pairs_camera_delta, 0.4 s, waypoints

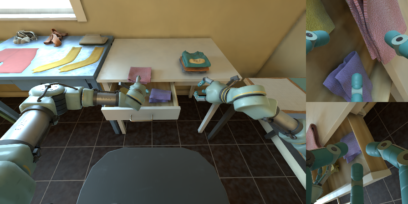R 229 -58 587, -24 -21 95, 17 95 26, 28, tips 0 -22 147, 19 11 147, -19 11 147. L -79 -90 734, 1 -36 93, 0 -93 -36, 80, tips 0 48 147, 41 -24 147, -41 -24 147. Base. Head 0 49. Camera 1294, 0 -66 -75

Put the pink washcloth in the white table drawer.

R: rotation rx=-0.1 ry=+0.0 rz=+0.0 grip=-1 thumb thumb_x=+0 thumb_y=+0 thumb_z=+0 index index_x=+1 index_y=+0 index_z=+0 middle middle_x=+0 middle_y=+0 middle_z=+0 | L: position x=+0 y=-47 z=+42 grip=+1 thumb thumb_x=+0 thumb_y=+0 thumb_z=+0 index index_x=+0 index_y=+0 index_z=+0 middle middle_x=+0 middle_y=+0 middle_z=+0 | base forward=+0 left=+0 turn_left=+0.0 | head pan=-0.2 tilt=+0.0
